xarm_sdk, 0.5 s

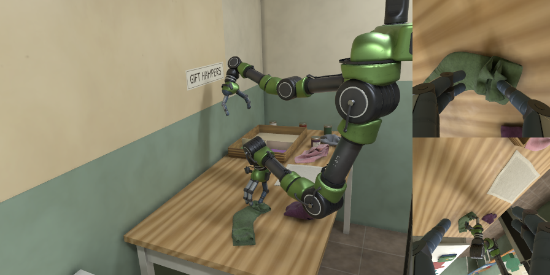R 714 -335 1133, -42 22 -88, -76 -61 21, 100, tips 0 -59 146, 12 57 147, -12 58 147. L 498 12 825, 14 32 -94, -37 -86 -34, 50, tips 0 34 146, 12 -33 147, -12 -33 147. Base. Camera 20 1164 1500, 49 -82 -29, -87 -49 -8
right.set_servo_cartesian([713.6, -334.8, 1132.6, 166.8, 25.2, -57.0])
right.set_gripper_position(673)
right.move_thumb(0.0, -59.4, 145.7)
right.move_index(11.5, 57.4, 146.9)
right.move_middle(-11.5, 57.6, 146.9)
left.set_servo_cartesian([498.1, 12.3, 825.3, -159.8, -0.2, -23.0])
left.set_gripper_position(338)
left.move_thumb(0.0, 34.2, 145.6)
left.move_index(11.5, -33.2, 146.6)
left.move_middle(-11.5, -32.8, 146.9)
base.move(0.0, 0.0, 0.0)

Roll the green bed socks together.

right.set_servo_cartesian([713.6, -334.7, 1132.7, 166.7, 25.2, -57.0])
right.set_gripper_position(675)
right.move_thumb(0.0, -59.8, 145.5)
right.move_index(11.5, 57.8, 146.9)
right.move_middle(-11.5, 57.9, 146.8)
left.set_servo_cartesian([501.2, 19.7, 858.6, -170.3, -0.2, -15.9])
left.set_gripper_position(369)
left.move_thumb(0.0, 36.5, 145.6)
left.move_index(11.5, -35.9, 146.5)
left.move_middle(-11.5, -35.4, 146.9)
base.move(-0.1, 0.0, 0.0)
